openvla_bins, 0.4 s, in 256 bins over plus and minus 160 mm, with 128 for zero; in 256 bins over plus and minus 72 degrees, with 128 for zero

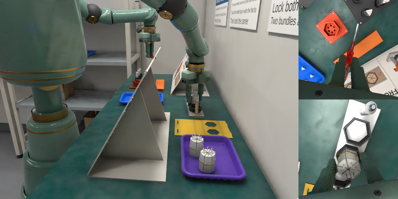R 190 -3 947, 1 94 34, 90 -15 40, 46. L 3 -244 1239, 1 94 33, 83 -19 53, 12. Base. Camera 360, -1 -94 -33

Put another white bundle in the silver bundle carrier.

128 107 118 128 128 128 107 128 128 128 128 128 128 0 128 128 128
